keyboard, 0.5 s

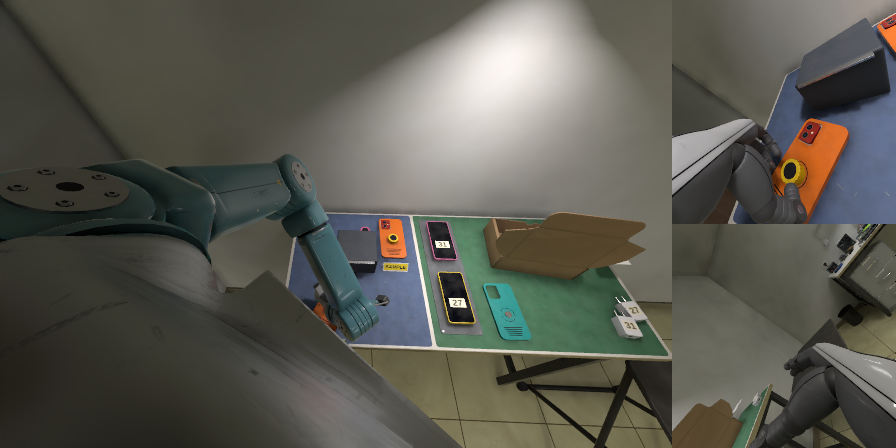R 497 626 -282, 12 -11 99, 99 11 -11, 96, tips 15 -12 123, 21 106 124, 4 106 125. L -17 701 256, 0 100 0, 64 0 -77, 27, tips 16 -18 106, 16 -76 107, 6 -43 74. Base. Head 42 52. Camera 730, 0 79 61, 100 0 0

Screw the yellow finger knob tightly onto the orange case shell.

L> a26 r81 s26 i8 q6 l10
